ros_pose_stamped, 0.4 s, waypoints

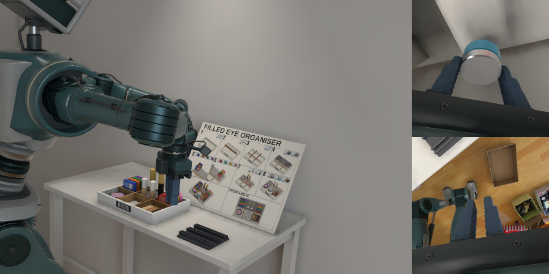R 298 -302 160, 0 0 -100, -5 -100 0, 13. L 651 165 104, 25 -5 -97, 21 98 0, 55. Base. Camera -296 -1292 604, 56 80 -23, 83 -56 7
right_pose: {position: {x: 0.2984, y: -0.3018, z: 0.1595}, orientation: {x: -1.000, y: 0.025, z: 0.001, w: 0.002}}
right_gripper: {position: 0.0129}
left_pose: {position: {x: 0.6513, y: 0.1647, z: 0.1038}, orientation: {x: 0.104, y: 0.986, z: -0.013, w: 0.130}}
left_gripper: {position: 0.0551}
base: {forward: 0.0000, left: 0.0000, turn_left: 0.000}

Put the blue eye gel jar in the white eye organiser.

right_pose: {position: {x: 0.2984, y: -0.3025, z: 0.1601}, orientation: {x: -1.000, y: 0.025, z: 0.001, w: 0.002}}
left_pose: {position: {x: 0.5985, y: 0.1400, z: 0.1738}, orientation: {x: 0.102, y: 0.986, z: -0.013, w: 0.130}}
left_gripper: {position: 0.0501}
base: {forward: -0.0003, left: -0.0001, turn_left: 0.000}
